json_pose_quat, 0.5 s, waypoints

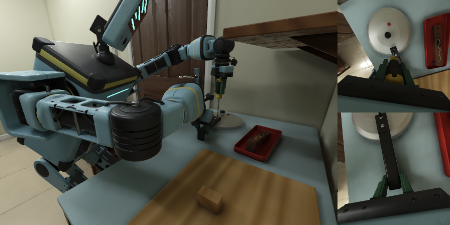R 537 63 41, 20 42 -88, 90 -44 0, 32. L 609 208 192, -1 1 -100, 50 -87 -1, 33. Base. Camera 529 -571 349, -22 92 -33, 98 22 -3
{"right": {"position": [0.537, 0.063, 0.041], "rotation": [0.129, -0.823, -0.514, -0.204], "gripper": 0.032}, "left": {"position": [0.609, 0.208, 0.192], "rotation": [0.006, -0.966, -0.257, 0.006], "gripper": 0.033}, "base": [0.000, 0.000, 0.000]}

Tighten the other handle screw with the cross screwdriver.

{"right": {"position": [0.538, 0.063, 0.041], "rotation": [0.129, -0.822, -0.515, -0.206], "gripper": 0.000}, "left": {"position": [0.611, 0.207, 0.188], "rotation": [0.002, -1.000, -0.004, 0.005], "gripper": 0.000}}
